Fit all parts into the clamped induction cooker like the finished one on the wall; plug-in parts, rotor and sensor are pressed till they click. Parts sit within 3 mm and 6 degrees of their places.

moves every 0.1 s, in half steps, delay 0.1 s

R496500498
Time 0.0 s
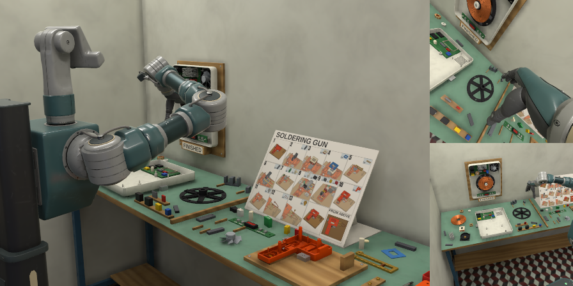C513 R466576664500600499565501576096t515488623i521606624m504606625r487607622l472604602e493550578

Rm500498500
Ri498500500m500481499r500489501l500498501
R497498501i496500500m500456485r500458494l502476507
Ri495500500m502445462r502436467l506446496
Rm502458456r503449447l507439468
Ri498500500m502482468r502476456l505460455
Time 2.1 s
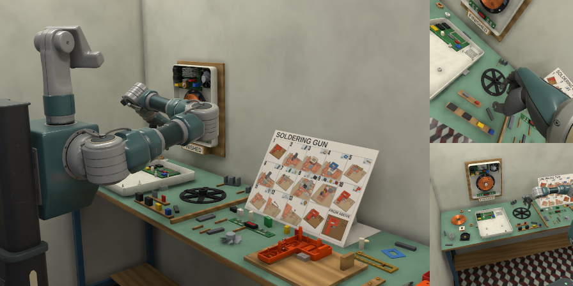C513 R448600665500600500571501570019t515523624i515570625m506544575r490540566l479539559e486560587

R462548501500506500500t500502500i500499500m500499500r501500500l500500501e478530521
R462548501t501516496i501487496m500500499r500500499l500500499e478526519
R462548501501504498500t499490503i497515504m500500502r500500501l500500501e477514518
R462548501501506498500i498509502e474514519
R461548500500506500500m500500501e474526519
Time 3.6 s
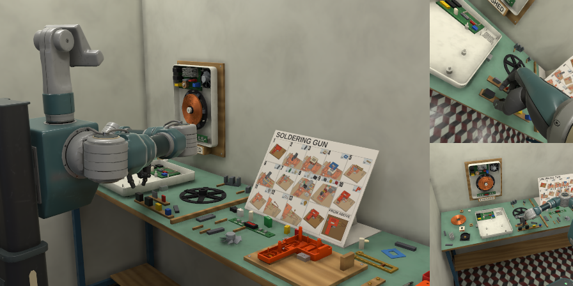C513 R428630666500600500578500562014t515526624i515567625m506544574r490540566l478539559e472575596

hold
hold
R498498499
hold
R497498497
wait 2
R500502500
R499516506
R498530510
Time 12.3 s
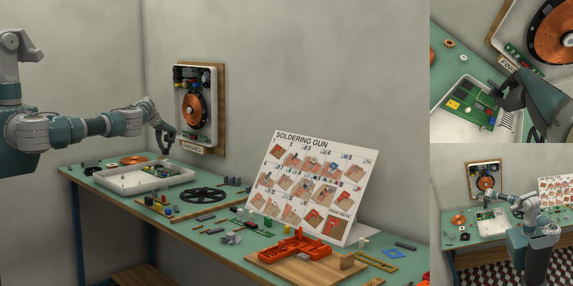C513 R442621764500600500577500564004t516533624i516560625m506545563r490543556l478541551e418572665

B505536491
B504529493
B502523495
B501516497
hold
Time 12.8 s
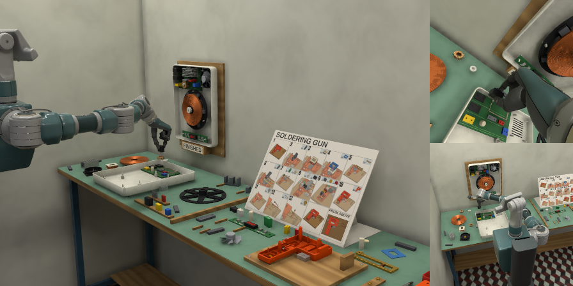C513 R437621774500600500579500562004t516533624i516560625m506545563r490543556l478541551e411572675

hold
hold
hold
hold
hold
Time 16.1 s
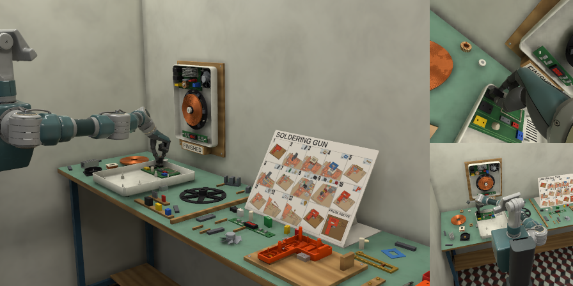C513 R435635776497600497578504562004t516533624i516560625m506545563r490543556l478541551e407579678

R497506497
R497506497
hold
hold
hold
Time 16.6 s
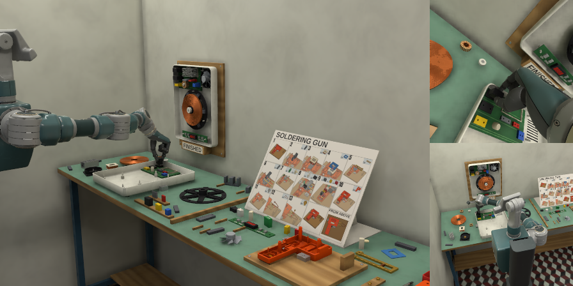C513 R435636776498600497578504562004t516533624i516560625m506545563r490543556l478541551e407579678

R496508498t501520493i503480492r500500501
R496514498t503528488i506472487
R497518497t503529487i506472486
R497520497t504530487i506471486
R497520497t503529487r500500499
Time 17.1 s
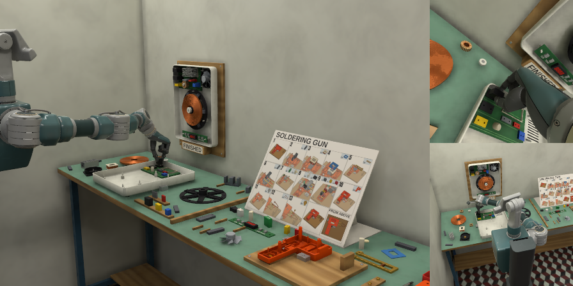C513 R435636776498600498578503562003t515535624i516560625m506545563r490543556l478541551e407579678

hold
hold
R497510497t503524490i505475489
R497502497t502521492i504478491
R497492497t502518494i504481493
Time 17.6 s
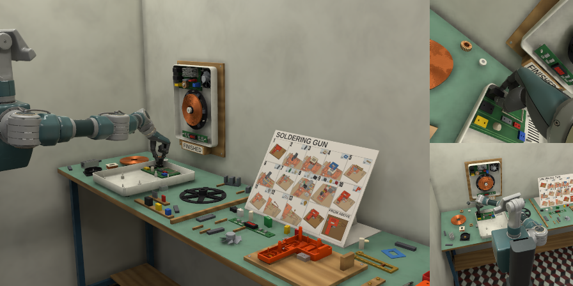C513 R435636776498600498578503562003t516534624i516560625m506545563r490543556l478541551e407579678

R497480497t501517495i503483494
R496470498t501515495i502483494
R493470501501500498500t501515495i501484494
R496482500t502514496i502485495
hold
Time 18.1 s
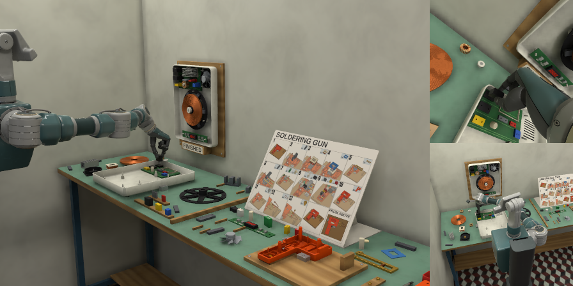C513 R434631776498600497578503562004t515534624i516560625m506545563r490543556l478541551e408576678

R498498499t502513496i502486495
hold
hold
hold
Ri502487496
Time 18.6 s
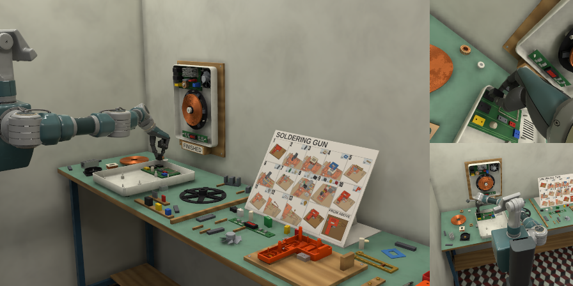C513 R434631776498600497578503562004t515533624i516560625m506545563r490543556l478541551e408576678

hold
hold
R498508499501502498500
R498516499499502497500
R498518499
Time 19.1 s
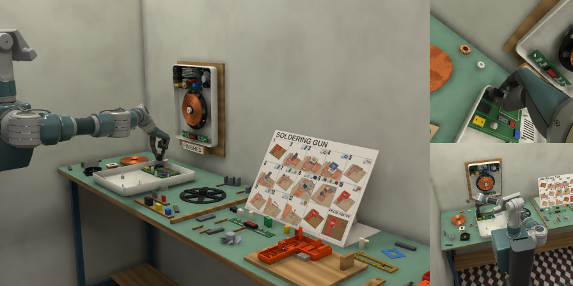C513 R435632776499600497579502562004t515534624i516561626m506545563r490543556l478541551e408577678

R496514498
R496508498
hold
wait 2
R497502497
R497506497
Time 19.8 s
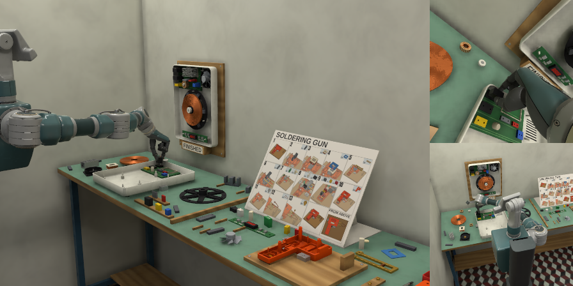C513 R434635776499600497579503561004t515534624i516561626m506545563r490543556l478541551e407578679

R499508497
R498506499
hold
hold
R496508498t502515495i503483494
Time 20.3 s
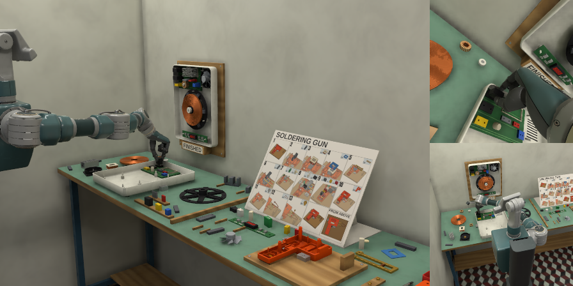C513 R435636776499600497579502561004t515534624i516561626m506545563r490543556l478541551e407579679

R496514498t503525490i505474489m500500501r500500501
R497518497t504529487i506470485
R497520497500500500500t504530487i506470485m500500499
R497520497m500500499r500500499
hold
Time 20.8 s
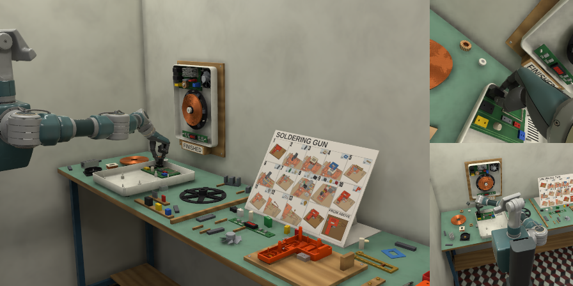C513 R435637776500600498579502561003t515535624i516560625m507545563r490543557l478541551e407579678

hold
R495522498
R495528498
R495534498
R494538499
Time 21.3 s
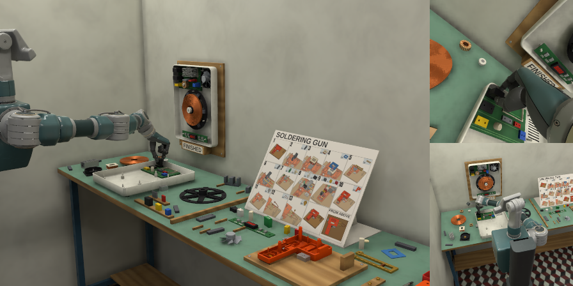C513 R435637775500600498579501561003t515535624i516560625m507545563r490543556l478541551e407580678

R490534502
R488532503
R490526502
R494518499
R496510498
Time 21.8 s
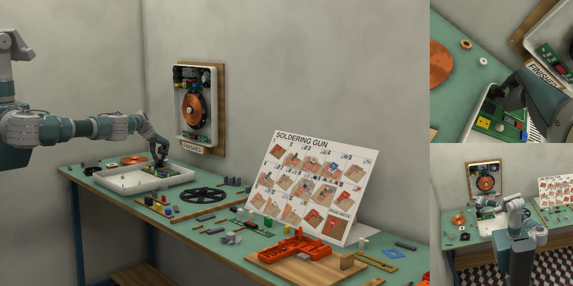C513 R434638776500600498579501561003t515534624i516560625m507545563r490543556l478541551e406580679

R497504497
R497502497
hold
hold
R496502498
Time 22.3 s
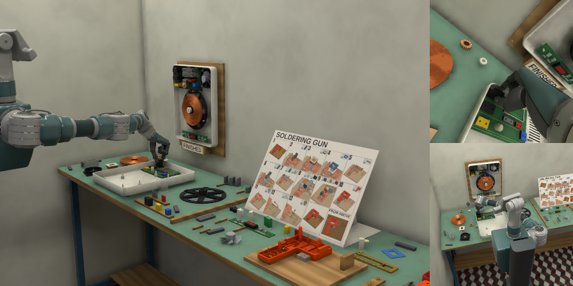C513 R435638776500600497579502561003t515534624i516560625m507545563r490543556l478541551e407580679

R496500498
R496496498
R496494498
hold
R496494498
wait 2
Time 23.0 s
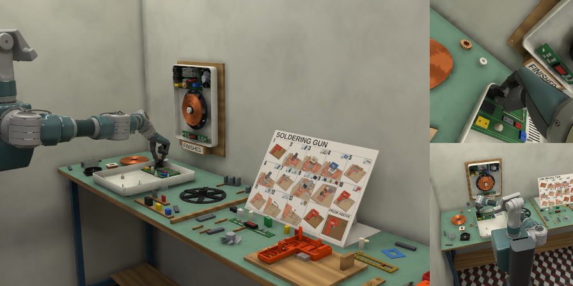C513 R435637776499600497579502561003t515534624i516560625m507545563r490543556l478541551e407579679

Rt501516495i503484495
Rt500501500i500499500
Rt500499500i500501500
Rt500498500i499501500
Rt500498499i499502499
Rt500498499i500502499
Rt500497499i500503499
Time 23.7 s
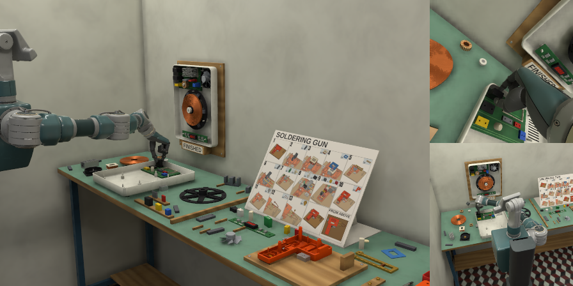C513 R434637776499600497579502562008t515531624i515563625m507545563r490543556l478541551e407579679

Rt500498500i500503500
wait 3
R498498499
hold
Ri499503501
hold
hold
R498476495t500497500i499506501m500499505r500498504l500500503
R499454487t500498500i500507501m500499504r500499504l500499503
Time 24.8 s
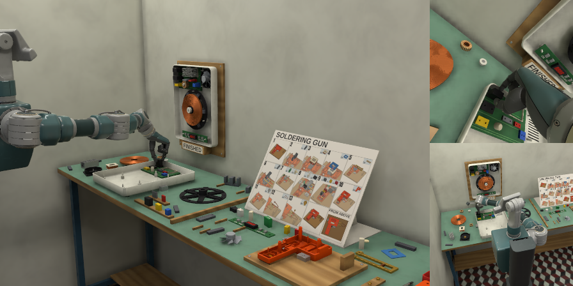C513 R434636776499600497579502562011t515529624i515565625m507545563r490543556l478541551e408578678

R505450454i500502500m500499508r500498507l501498506
R510464415i500498500l500499504e573490416
R516480391r500500503l500500503
R514494386500500500500i500497500m500500502r500500502l500500502
R514500386m500500502r500500502
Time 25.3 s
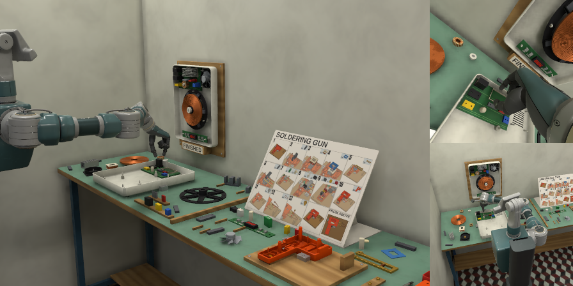C513 R437627758500600498579501561014t515527624i515568626m507543571r490541563l478540557e424575657

R514500386m500500502
R513500388m500500502r500500502l501500501
R513502388500500500500
R513502388
R514502386
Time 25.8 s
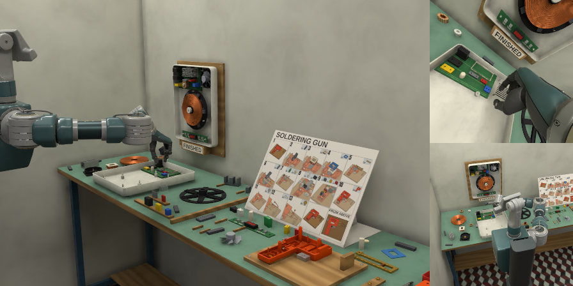C513 R442627729500600499579500561013t515527624i515567626m507543574r490541566l479540559e434574628

R513502388l500499501
R513500388
R512500389
R514500390500500500500
R514500390
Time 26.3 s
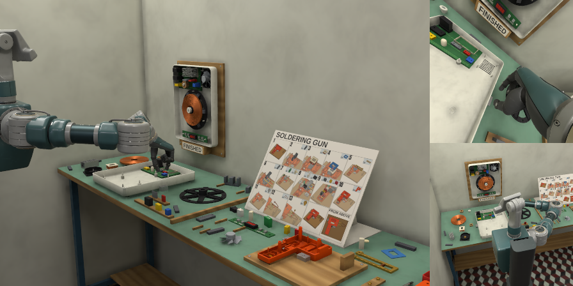C513 R446627700500600499579501561013t515527624i515567626m507543574r490541566l479539560e433574599

R514498390
R512498389
R513500388500500500500
R513500388
R514500390
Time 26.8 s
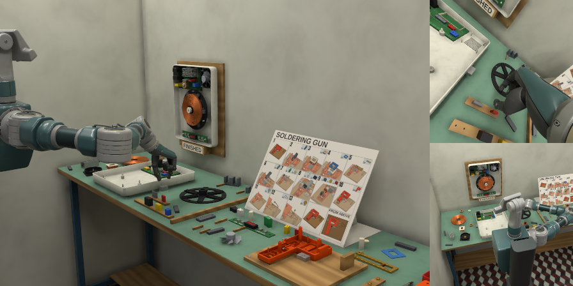C513 R451627670500600499579500561013t515527624i515567626m507543574r490541566l479539560e421573570

R514498390
R514498390
R514500390
R513506392500500500500
R512520405
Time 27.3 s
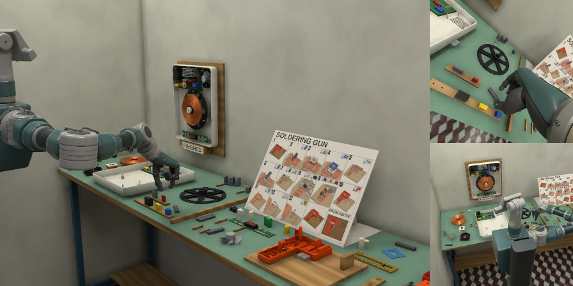C513 R455628641500600499579500561013t515527624i515567626m507543574r490541566l479539560e401570549

R509534425
R503540460500500500500
R499536487
R497522501
hold
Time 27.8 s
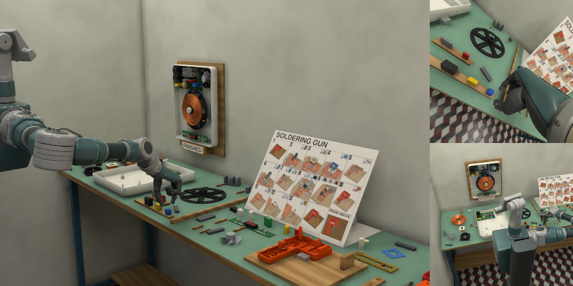C513 R457636628500600500579500561013t515527624i515567626m507543574r490541566l479539560e395568545

hold
R497498501
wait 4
R498498504
hold
hold
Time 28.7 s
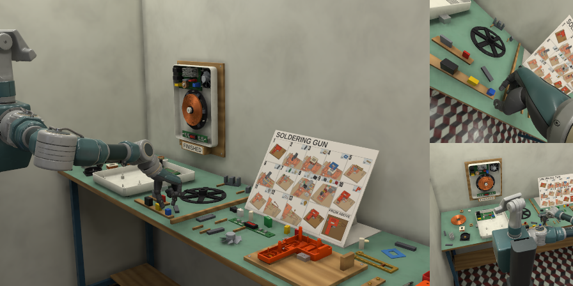C513 R457636629500600500579500561013t515527624i515567626m507543574r490541566l479539560e396568545

hold
R497508512
R497518521
R495526520
R497528512
R498524505
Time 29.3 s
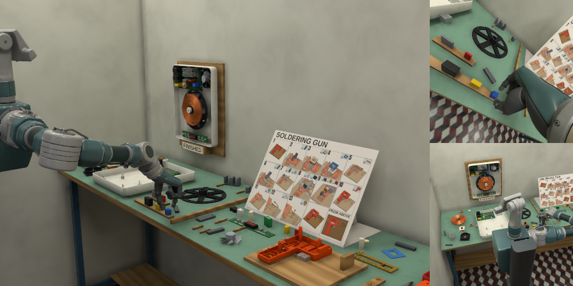C513 R457640632500600500579500562013t515527624i515567626m507543574r490541566l479539560e399569547

R497516501
hold
hold
hold
R497500501t500504500i500494500
hold
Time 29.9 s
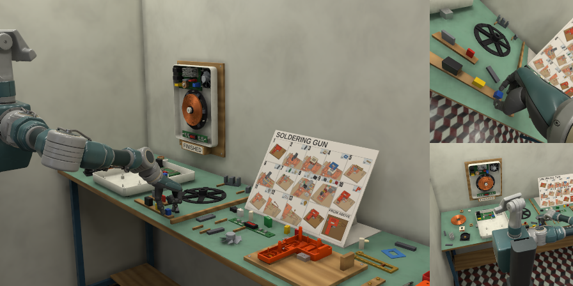C513 R457643632500600500579500561013t515527624i515567626m507543574r490541566l479539560e400570548

Rt500504500i501494500
Rt500504500i501494500
Ri501494500
Rt500504500i501493500
Rt500503499i500495498r500500499l500500499
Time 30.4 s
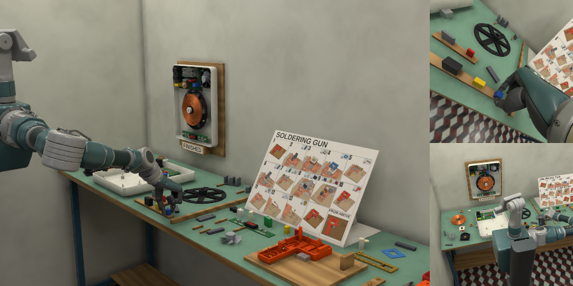C513 R457643632500600500579500561004t515531624i516559626m507543574r490541566l479539560e400570548

Rt501508498i502490496m500500498r500500497l500500498
Rt501513496i502487494m500500497l501500497
Rm500500497r500500497
Rt501514496i502487496m500500497r500500497l501501497
Ri502487496m500500497r500500497
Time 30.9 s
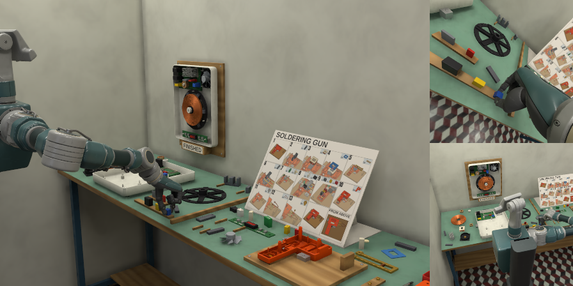C513 R457644632500600500579500561003t515532624i516557625m507543571r490541563l479539557e400570548

Rm500500497r500500497l500500498
Ri502486495m500500497r500500497l500500498
hold
Rm500500497r500501497l500501498
R497494501
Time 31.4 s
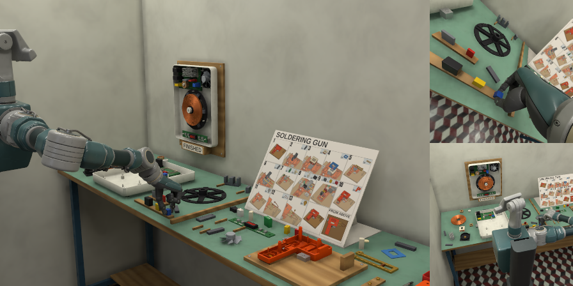C513 R457644632500600500579500561003t515533624i516557626m507543566r490541559l479540553e400570548

R497486501
R497464501m500501498r499501499l500501499
R497440501
R494424517
R492422547m500501499r500501499l500501499
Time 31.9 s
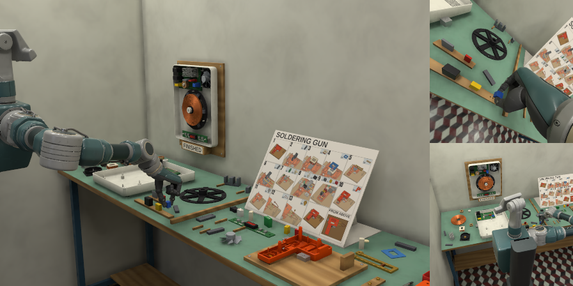C513 R457633633500600500579500561003t515533624i516557626m507545564r490542557l478541552e398569547

R489438578
R487466602
R485488612e578510570
R486498614e578506581
R486498614e573506587
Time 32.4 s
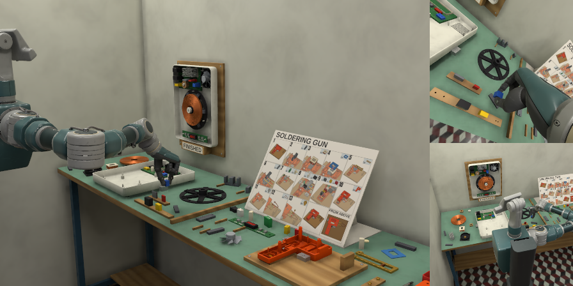C513 R454624658500600500579500561004t515533624i516557626m507545563r490543556l478542551e415571562

R484500613e567506596
R484498613e560502597
R484498613e552504604
R485498612
R485498612
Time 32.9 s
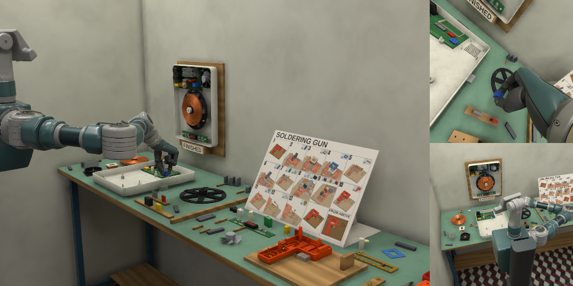C513 R450624688500600499579501561004t515533624i516557626m507545563r490543556l478542551e430572590

R485498612
R484498613
R482498613
R484498613
R485498612
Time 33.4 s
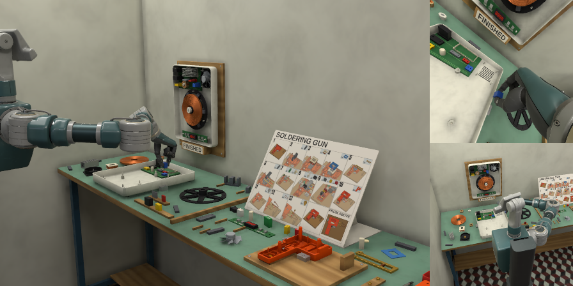C513 R447624717500600499579501561004t515533624i516557626m507545563r490543556l478542551e435574619

R485500612
R486510604
R489526589
R490536561
R494538528
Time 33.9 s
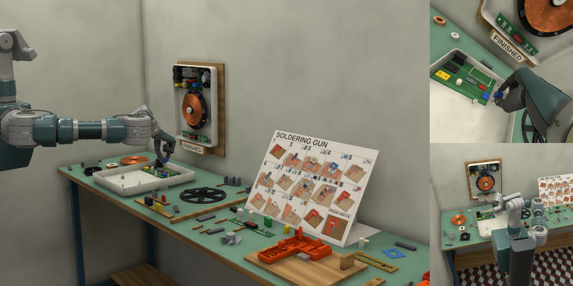C513 R444629742500600499579501561004t515533624i516557626m507545563r490543556l478542551e430576643

R498528505
R499514497
hold
hold
hold
hold
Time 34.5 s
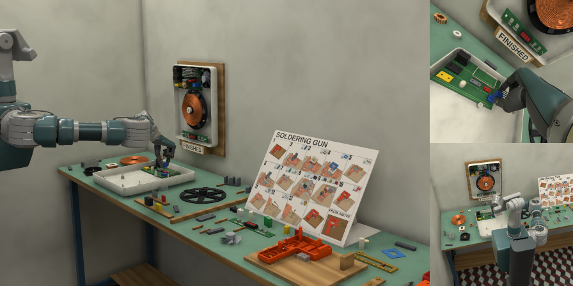C513 R444633743500600500579500561004t515533624i516557626m507545563r490543556l478542551e430578644

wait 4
R496510498500502500500
R495520496499506502500
R495522498497506501500
R496516498
R496510500
hold
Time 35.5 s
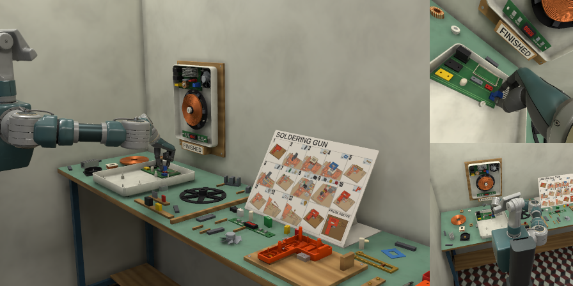C513 R443637742500600498581501559004t515533624i516557626m507545563r490543556l478542551e429580645

hold
hold
R497500501
R497504501
R498506499
R498506499t502513496
